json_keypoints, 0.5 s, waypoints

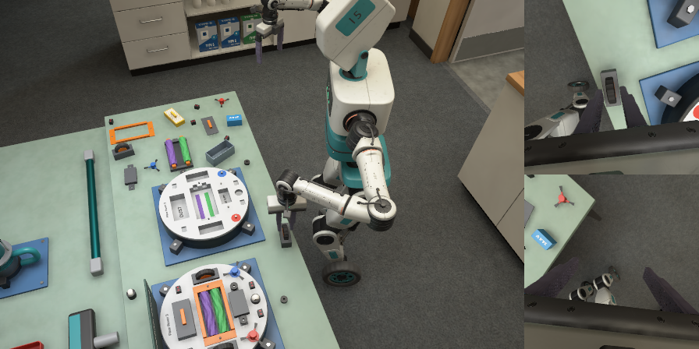R 380 -400 249, 0 0 -100, -64 -77 0, 128. L 301 430 92, 0 0 -100, 99 15 0, 33. Base. Camera 342 1313 1440, 3 -64 -77, -100 -4 -1
{"right": {"points": [380.4, -399.3, 369.1, 427.8, -343.0, 248.8, 333.0, -456.6, 249.3]}, "left": {"points": [301.3, 429.9, 211.6, 327.3, 434.3, 91.5, 274.7, 426.6, 91.6]}, "base": [0.0, 0.0, 0.000]}

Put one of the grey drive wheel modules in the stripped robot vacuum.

{"right": {"points": [380.0, -399.8, 369.7, 427.4, -343.5, 249.4, 332.6, -457.2, 249.9]}, "left": {"points": [299.7, 422.0, 175.6, 325.6, 426.3, 55.5, 273.0, 418.5, 55.6]}}
